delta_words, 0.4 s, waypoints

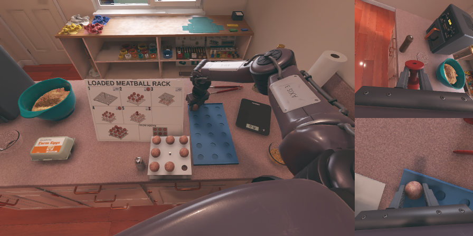R 98 669 582, -6 99 14, 90 0 43, 39. L -632 348 114, -63 67 39, 16 -38 91, 21. Base. Head -23 53. Camera 694, 0 80 60, 100 0 0

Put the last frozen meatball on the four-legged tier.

R right 3 up 36 near 6 tipaway 0 close 4 L right 0 close 11
